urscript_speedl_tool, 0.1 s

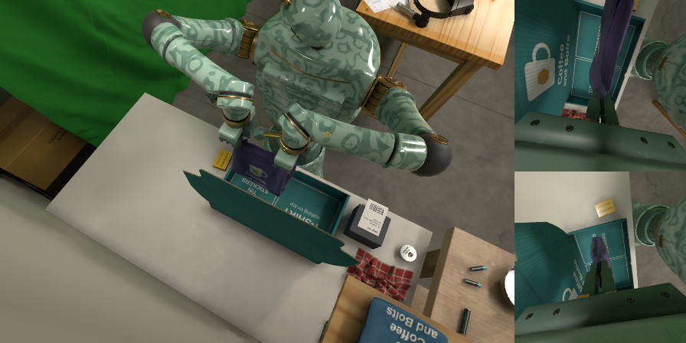R -38 743 410, 0 100 0, 48 0 88, 6. L 99 743 338, 0 100 0, 47 0 88, 5. Base. Camera 1864, 2 92 39, 100 -2 0

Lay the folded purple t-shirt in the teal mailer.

speedl(in_tool([0.000, 0.000, 0.000, 0.00, 0.00, 0.00]), a=5) # right
rq_move(240) # right
speedl(in_tool([0.000, 0.000, 0.000, 0.00, 0.00, 0.00]), a=5) # left
rq_move(255) # left
set_base([-0.005, 0.227, 0.00])
